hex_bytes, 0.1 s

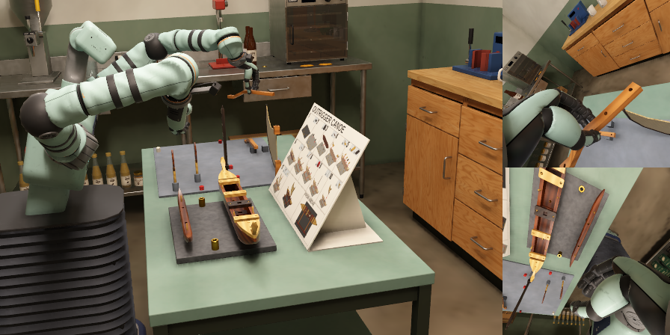R -169 308 1298, 12 20 97, -41 90 -14, 20, tips 13 23 105, 20 55 105, 5 56 105. L -16 358 1865, 0 100 1, -55 1 -83, 10, tips 12 -28 105, 20 -51 106, 5 -51 105. Base. Camera 626, -1 32 95, 100 5 0

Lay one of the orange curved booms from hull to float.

7F88017FC800800800C028008008008008008008008008007FA8067FB800800800FFF8008008008008008008008008008096B57FE
